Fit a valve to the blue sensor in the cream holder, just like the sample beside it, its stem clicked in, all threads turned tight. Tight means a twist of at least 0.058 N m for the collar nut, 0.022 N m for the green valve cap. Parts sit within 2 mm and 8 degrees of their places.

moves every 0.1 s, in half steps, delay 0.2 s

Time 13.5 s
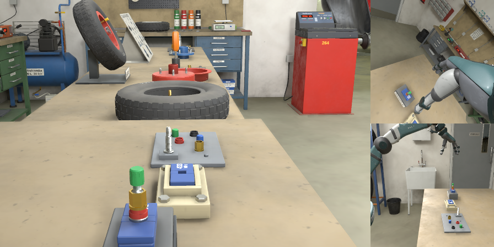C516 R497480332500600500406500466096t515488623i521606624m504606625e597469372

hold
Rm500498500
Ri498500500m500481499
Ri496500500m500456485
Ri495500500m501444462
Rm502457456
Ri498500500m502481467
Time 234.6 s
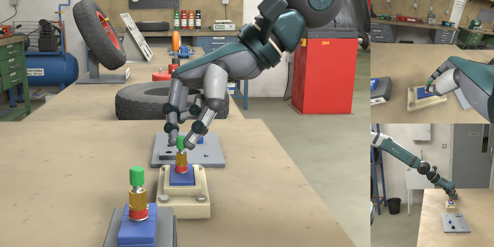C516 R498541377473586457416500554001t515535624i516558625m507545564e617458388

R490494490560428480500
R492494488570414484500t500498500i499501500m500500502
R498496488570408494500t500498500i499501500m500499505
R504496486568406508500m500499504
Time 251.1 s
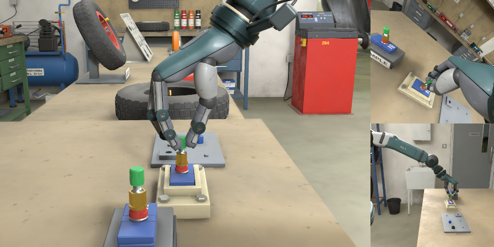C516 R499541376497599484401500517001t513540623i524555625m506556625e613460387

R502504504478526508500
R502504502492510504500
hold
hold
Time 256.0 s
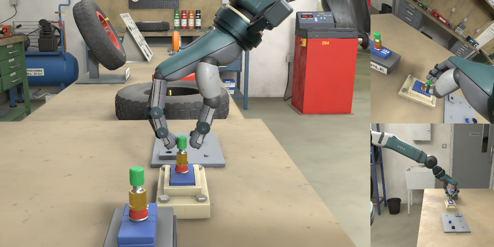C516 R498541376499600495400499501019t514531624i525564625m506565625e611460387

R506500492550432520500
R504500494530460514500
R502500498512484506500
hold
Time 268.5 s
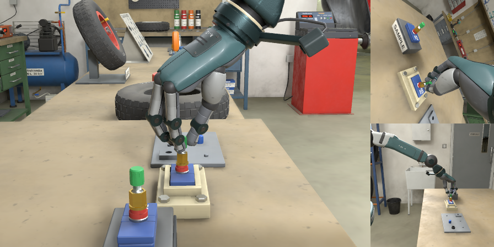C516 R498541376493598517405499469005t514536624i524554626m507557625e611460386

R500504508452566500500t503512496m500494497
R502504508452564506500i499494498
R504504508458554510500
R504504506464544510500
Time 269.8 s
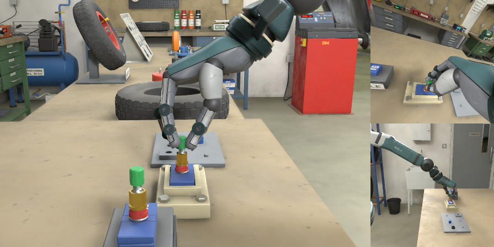C516 R499542376486594468408500539004t512538623i524555625m507558625e615459388

R496496494536454492500t502493501i500509500m500507501
R496494490554430492500i500508500
R498494490562416498500i500504500m500501500
R502494490562414506500t501499500m500499500
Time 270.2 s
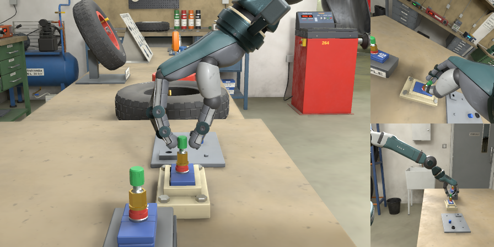C516 R498541376498599490400499508017t513531624i524563625m507565625e612460387

R504498490558420514500t501500500
R506502492550432520500
R504500494530460514500
R502498498512486506500
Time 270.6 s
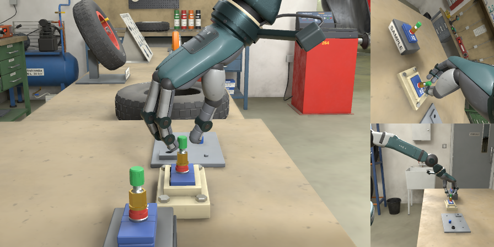C516 R498541376485595528412500453018t515530624i524564625m506564625e613459386

hold
R500502500500500500500
hold
hold
hold
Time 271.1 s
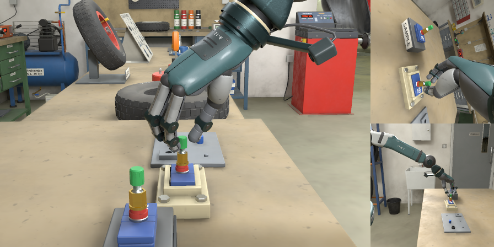C516 R499541376480593532415500447018t515530624i524564625m506564625e614459386

R502500500502498502500t500505500i499496500m500495500
R504500500504494502500
R502500500502498500500i500496500m500495500
R500500500496506498500t500504500i500496500m500495500
R498502502486518492500t500504500i500496500m500495500
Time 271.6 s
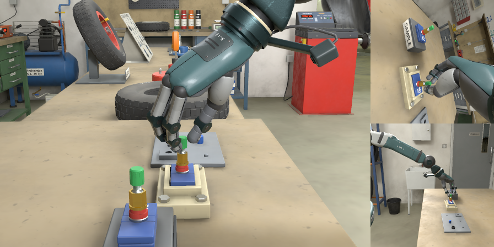C516 R499541376479592533416500445011t515534624i524561625m507560625e614459386

R496504504478530488500t501500500i500496500m500499500
R496504506466544486500i500495500
R496504506458558486500t501501499i500499500m500498499
R498500506454564490500t500508498i499499499m500495498
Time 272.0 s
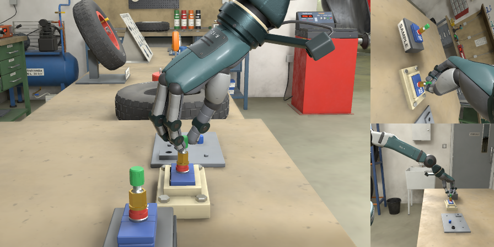C516 R499541376489597524409500459006t515535625i524556625m507557626e612460386

R498502508452566494500t501513496i499498498m499493497
R500502508452566500500t501516495i499496498m499492497
R502504508454562504500i499495498
R504504508458554510500t502513496
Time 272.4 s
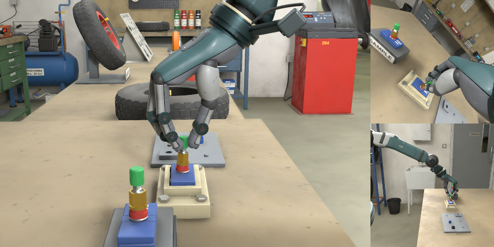C516 R499542376499600492400499505003t515538624i524555625m506557625e612460387

R506504506464544512500m500491496
R504502504478526508500
R502502502492510502500
hold
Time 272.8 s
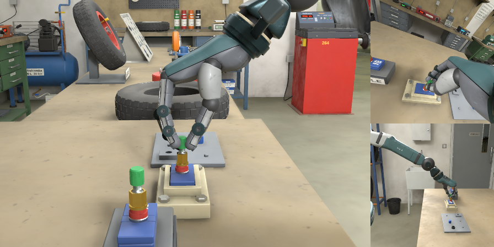C516 R499542376485593467408499540002t513539624i524556625m506557626e615459388

R500502500
Rt503509497i499496498m499493497
R498500498502496498500t501503499i500498499m500498499
R498500498506492496500t500499500i500501500m500501500
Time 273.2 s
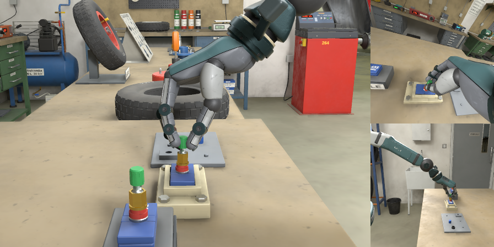C516 R499542377484593466409500542003t513539624i524556625m507557625e615459388

R498500498512486496500t500497500i500503500m500503500
R498498496518478494500t500495500i500505500m500505500
R496494494536454492500t501493500i500507500m500506500
R496492492554430492500t502494501i500507501
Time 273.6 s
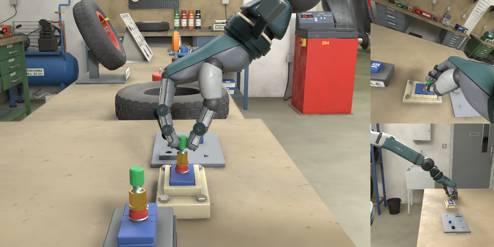C516 R499542377489595471406500535007t513536624i524558625m507559626e614459388

R498494490562416498500i499503501m500502500
R502496488562414506500t501499500
R504498490558420514500t501500500
R506500492550432520500i500499500
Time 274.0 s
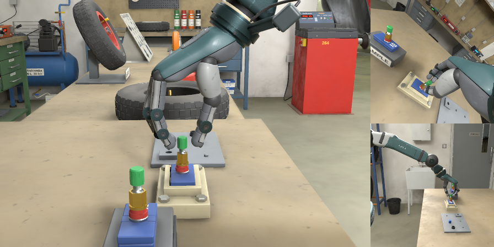C516 R499541376498600507401499485020t514530625i524565626m507564626e611460386

R504500496530460514500
R502500498512486506500
hold
R500500500500500500500
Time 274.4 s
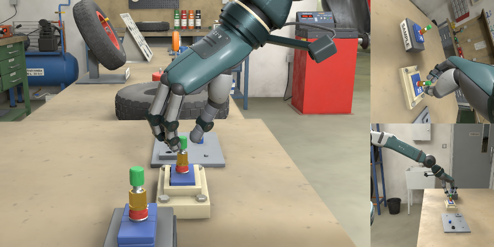C516 R499540376480593531415500448019t515530625i524563626m507564626e614459386

hold
R500500500
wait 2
Rt500506500i500494500m500494500
hold
Rt500506500i500494500m500494500
Rt500505500i500493500m500494500
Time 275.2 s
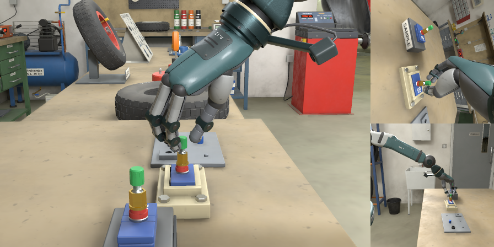C516 R499540376480593532415500447014t515532625i524561626m507562626e614459386

Rt500505500i500493500m500494500
Rt500502499i500497499m499498499
Rt501506498i499497498m499498498
R500502500t501511496i498496497m499496497
